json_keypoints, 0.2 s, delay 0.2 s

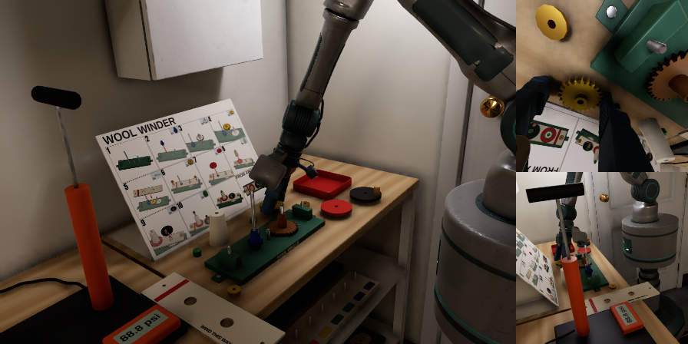R 560 168 22, 23 28 -93, -43 89 16, 76. Base. Camera -129 870 517, 66 -65 -37, -71 -70 -6
{"arm": {"points": [531.8, 134.4, 133.7, 580.3, 125.3, 14.2, 539.2, 210.6, 29.5]}, "base": [0.0, 0.0, 0.000]}

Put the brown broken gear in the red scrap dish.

{"arm": {"points": [530.3, 136.2, 138.6, 578.9, 127.3, 19.2, 537.8, 212.5, 34.5]}, "base": [0.2, 0.0, 0.000]}
